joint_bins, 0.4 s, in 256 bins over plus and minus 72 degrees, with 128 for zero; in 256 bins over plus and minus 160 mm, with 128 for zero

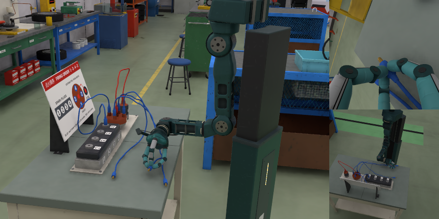R joints -18 -12 98 93 -95 86, 203 277 906, -31 74 -60, 23 -56 -80, 4, tips 0 -2 144, 13 7 151, -12 7 150. Torso joints 750. Base. Camera -705 1374 1659, 57 -74 -34, -79 -62 3

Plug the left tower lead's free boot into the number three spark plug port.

126 154 148 107 119 174 11 128 127 129 130 129 131 126 129 131 128 128 128 128
